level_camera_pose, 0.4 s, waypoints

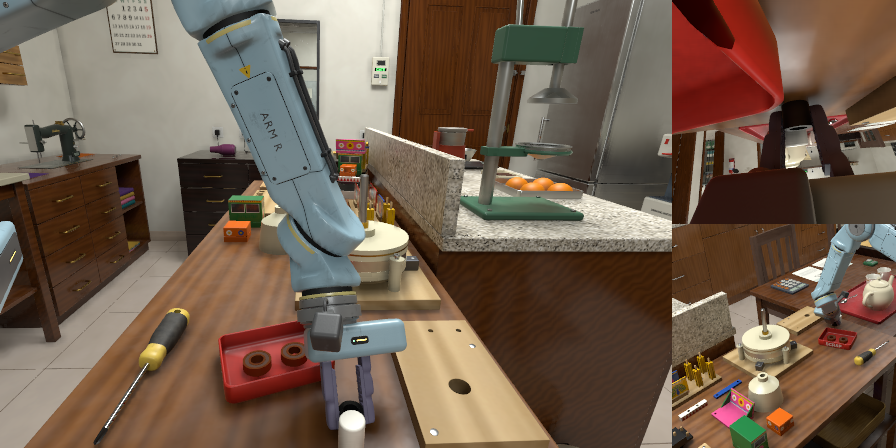R 10 294 283, 12 84 -53, 97 0 22, 24. Base. Camera 312, 1 31 95, 100 -2 0
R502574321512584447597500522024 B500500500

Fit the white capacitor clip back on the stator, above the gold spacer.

R505547346513584447597501524000
